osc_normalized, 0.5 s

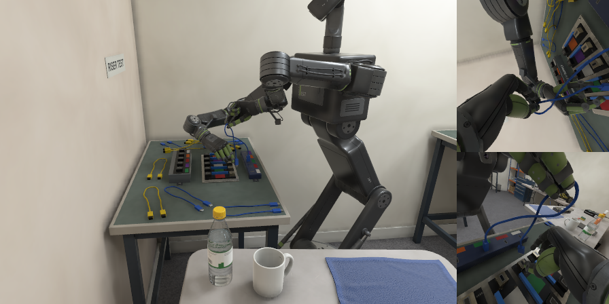R 399 -123 61, -43 15 -89, -26 93 28, 17, tips 15 25 124, 15 69 126, 6 44 74, -10 40 66, -22 39 60. L 391 -139 213, 86 14 -48, -19 98 -4, 0, tips 15 -39 125, 24 -50 125, 7 -52 126, -10 -43 56, -22 -41 51. Base. Camera 832 1007 553, -33 -87 -35, -93 36 -1

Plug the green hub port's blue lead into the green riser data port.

[-0.162, -0.001, 0.000, -0.006, -0.013, 0.011, 0.65, 0.000, 0.000, 0.000, 0.000, 0.000, 0.000, 0.000, 0.000, 0.000, 0.000, 0.000, 0.000, 0.000, 0.000, 0.000, -0.001, -0.002, 0.000, 0.000, 0.000, 0.000, 1.00, 0.000, 0.000, 0.000, 0.000, 0.000, 0.000, 0.000, 0.000, 0.000, 0.000, 0.000, 0.000, 0.000, 0.000, 0.000, 0.000, 0.000, 0.000]
